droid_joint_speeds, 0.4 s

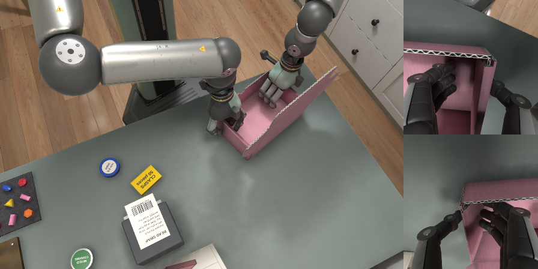R joints 77 24 -102 100 -70 -24 68, 492 -76 46, 17 2 -98, -9 100 1, 28, tips 0 -21 144, 23 28 146, 0 24 146, -23 21 146. L joints 87 27 -121 96 -56 -5 73, 486 138 19, 0 -4 -100, -8 100 -4, 52, tips 0 35 145, 23 -34 147, 0 -35 147, -23 -33 146. Torso joints 800. Base. Camera 769 -356 835, -34 24 -91, 58 81 0

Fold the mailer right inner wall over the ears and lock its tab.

[-0.01, 0.02, -0.01, 0.01, 0.03, -0.03, -0.01, 0.81, 0.000, 0.000, 0.000, 0.000, -0.004, 0.000, 0.000, -0.003, 0.001, 0.000, -0.005, -0.001, 0.00, 0.00, 0.00, 0.00, 0.00, 0.00, 0.00, 0.55, 0.000, 0.000, 0.000, 0.000, 0.003, -0.002, 0.000, 0.005, 0.000, 0.000, 0.000, 0.000, 0.000, 0.000, 0.000, 0.000]
